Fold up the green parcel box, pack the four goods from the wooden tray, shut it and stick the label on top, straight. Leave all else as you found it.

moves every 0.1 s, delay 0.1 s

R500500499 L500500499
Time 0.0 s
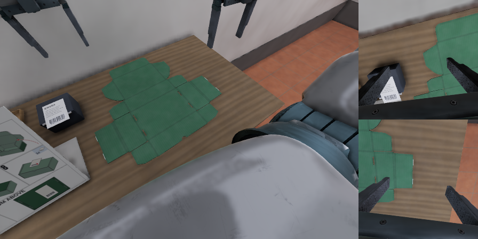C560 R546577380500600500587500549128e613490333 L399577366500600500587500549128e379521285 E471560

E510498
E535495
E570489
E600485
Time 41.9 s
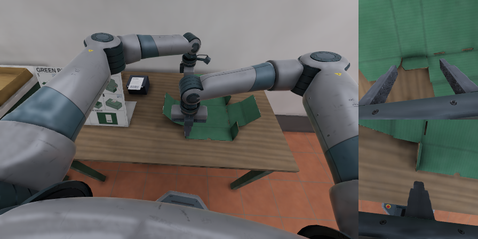C554 R511640328500600499600500495000e593559329 L514640400500600500495500400097e446558352 E509554

R499532505 L499530499
R500524506 L500522498
R501510507502500500500 L500510496
R500501506 L500501494
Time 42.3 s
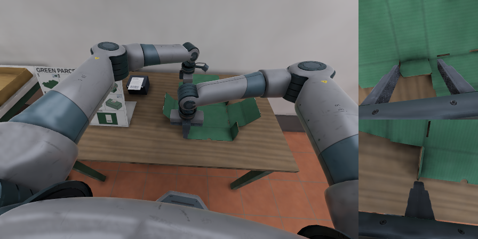C554 R510649330500600499600500494000e593565328 L513649400500600499494499400086e447563351 E509554

R500493507504500500500 L499494492
R501490508505500500500 L499490490
R501487511507500500500 L499488488
R502486514509501499500 L500487486
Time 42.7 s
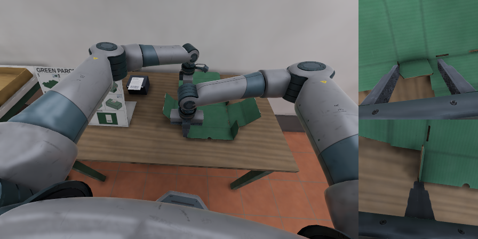C554 R510648332500600503600500495000e593563328 L513648398500600501494501400087e444561351 E509554

R502486519513501499500 L500487483
R502487523517501499500 L499488481e492490501
R503489527521500499500 L499490479
R503490530523500498500e495488503 L499492478
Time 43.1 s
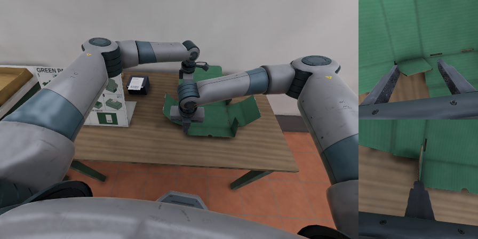C554 R510643338501599517600500494000e592559329 L513643395500600502494502400087e441558352 E509554

R504494530523500498500 L499494477
R504497529521500498500 L498495477497500500489
R504498527519500499500 L498495477
R504497525518500499500 L498497477498500501487
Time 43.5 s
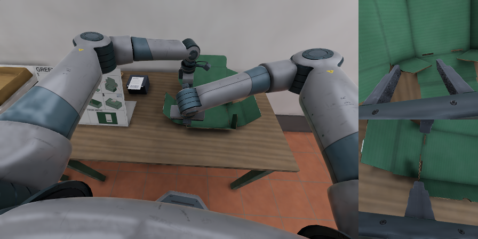C554 R511639348502591542600500494000e591556330 L513639388501600502494502400077e437555352 E509554

R504497523516501499500 L498499478500500501500e491495499
R503500523515501499500 L498501479502500500488e490495499
R503502522514500499500 L498503479504500500500e490496499
R502503519512500499500 L498505480505500500490e491499499
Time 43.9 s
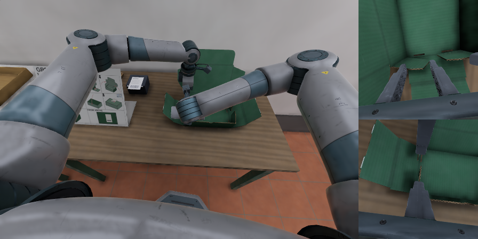C554 R512638355503583556600501494000e590558330 L512638383500600504494504400053e434554351 E509554

R502504514509500499500 L498507482506500500500e491500499
R502503509506500499500 L498508484505500500500
L499509484504500500500
R501501500 L499509483503500500500
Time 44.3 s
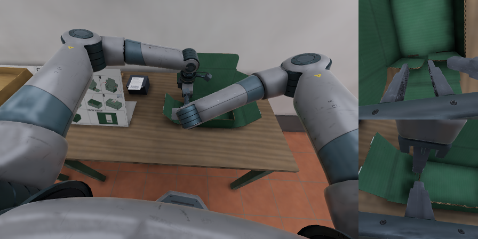C554 R512639360503575566600500494000e588560330 L512640377501599511494511401043e431553351 E509554

R500496493
R502488486499500500500 L499505492
R514479477494500500500e515480497 L499505496
R530475472489501501500e535472491 L500505496499500500503
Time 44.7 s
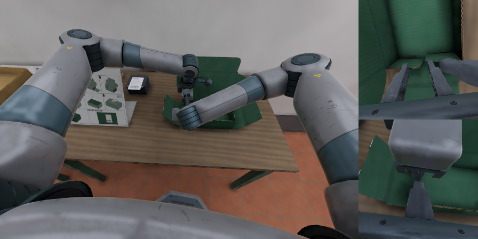C554 R513637359503575566600500495000e588559330 L512641373501599515495515401043e430554351 E509554

R547477471484500501500e556468483 L505505496
R556482474481500502500 L511505496499500500508
R562486481481500503500e575473464 L516505496
R563489489482499504500e576476457 L517505496
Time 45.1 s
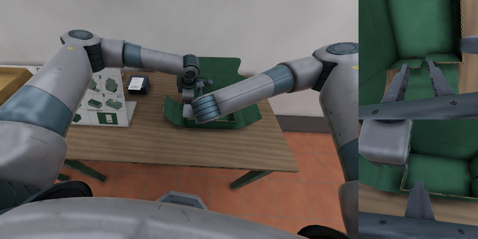C554 R526630350503584554600500495000e605550325 L513641373501599514495514401042e431554351 E509554

R564493499484499506500e575482450 L512505497
R563496508487498508500e569490446
R562498513489499509500e562495445
R561498516490498509500
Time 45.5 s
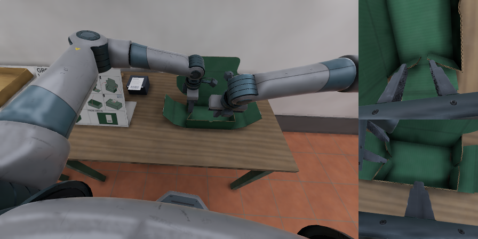C554 R550627349495594535600507496000e636543304 L518641373501599514495514401050e435555352 E509554

R560498516490498508500
R560498517491498508500
R560499517491499508500
R561499517491499509500e522504469
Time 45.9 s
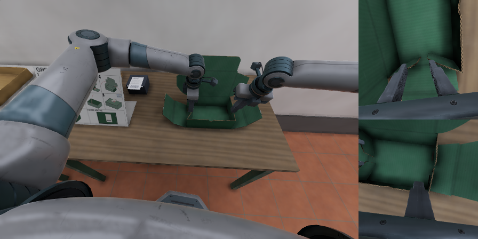C554 R569626354486596524599515496000e647542292 L518641373501599514495514401050e435554352 E509554

R561499517490498509500
R561499517491498508500
R559504517491498508500
R555509517491498508500
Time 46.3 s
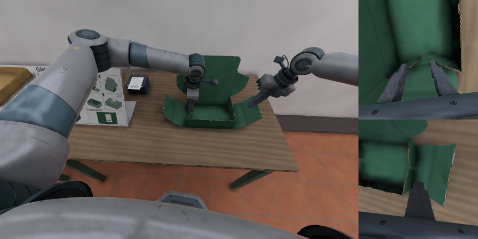C554 R593625361474596511596527496000e654545282 L518641373501599514495514401050e435554352 E509554

R543514515492498507500
R530514512495499505500
R516510506497500502500
R507505502499500500500
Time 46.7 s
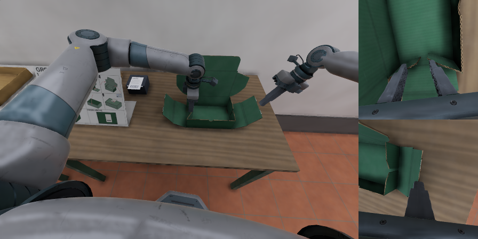C554 R607630366465594502594535495000e653550285 L518641372501599514495514401050e435554352 E509554

hold
hold
hold
R494518498500499503500e498507502
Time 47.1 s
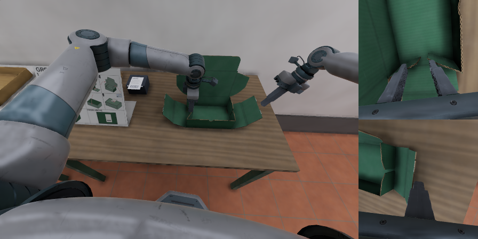C554 R609630367465594501594535494000e652551285 L518641373501599514495514401050e435554352 E509554

R488531497501499506500
R474521497500499503500
R463495500500499496500
R457476502500500490500
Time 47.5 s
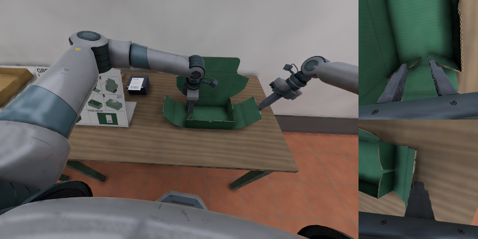C554 R605639366461592501592539495000e652556286 L518642372501599514495514401050e435555352 E509554

R458474501500500487500e483473523 Le502503500
R459479501499500487500e479474527
R460484501499500487500e475477530
R463490502499500487500e473481530
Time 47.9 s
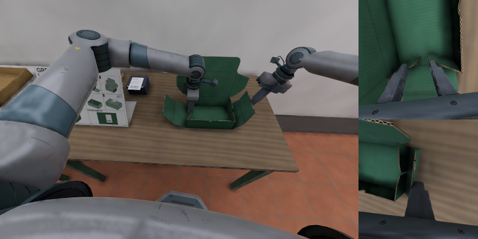C554 R589629367476597501597524496000e645545295 L518641373501599514495514401050e435554352 E509554

R468496501500500487519e473483528
R475501500500500488500e473489527
R480504500499500488540e474490524
R483507500499500490536
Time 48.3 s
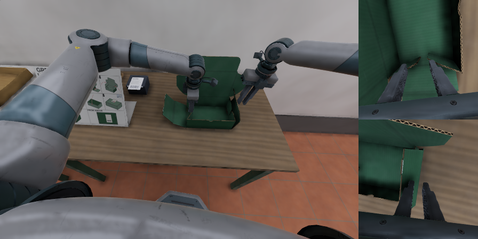C554 R579628367491600500599509495033e636540304 L518641372501599514495514401050e435554352 E509554

R484508500499500492511
R486512500
R487515500500499498513
R489518500
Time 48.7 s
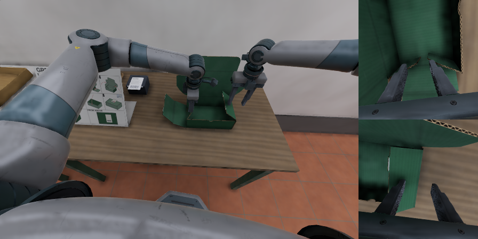C554 R574631367500600499600500495059e630539309 L518641372501599514495514401050e435554352 E509554

R491520500501500500511
R492525504507500500500
R494528508515500500491
R496528511520500499500
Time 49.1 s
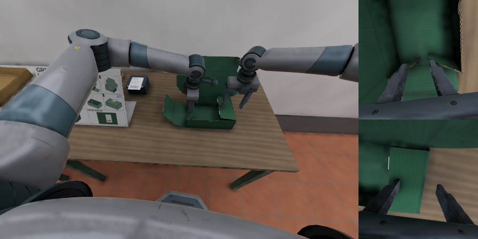C554 R571639368501600504600500496082e629544311 L518641372502599514495514401050e435554352 E509554

R499526512522500499482
R502522513523500499500e512515491
R506520512523500499486e513517489 Le502502500
R508516512523500498500
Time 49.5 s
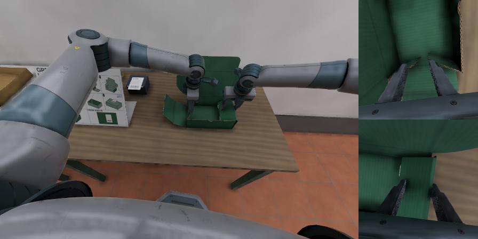C554 R570646372501597526600500496056e632548309 L518641373502599514495514401050e435554352 E509554

R507513512523500497490
R507509513523500496500
R507507513523499496492
R506504513523499497500
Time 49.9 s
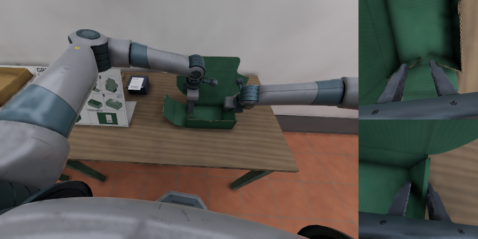C554 R572652377504584554600498496027e637559304 L518642373502599514495514401050e435554352 E509554

R507504513523500498492e507531488
R507504515523501499500e505534488
R506505515522502499493
R505506511516502499500
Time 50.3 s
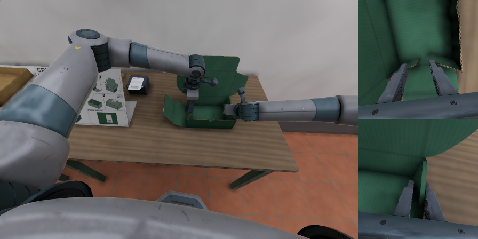C554 R574651381503567574600499497017e640569299 L518641373502599514495514401050e436554352 E509554

R504508506508502499492
R503506503503501498492
R503507502501502498497
R503508502
